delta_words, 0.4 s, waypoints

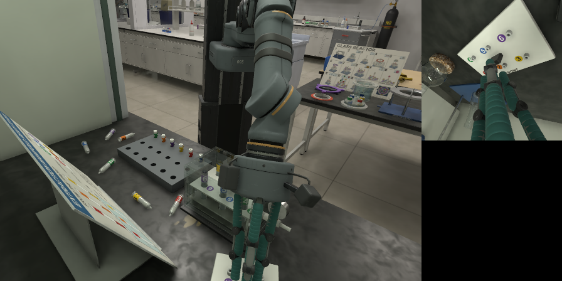R 78 401 265, -11 87 -49, 18 50 85, 27. Camera 485, 2 48 88, 100 -5 0

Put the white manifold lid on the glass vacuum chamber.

R down 4 near 4 tipaway 0
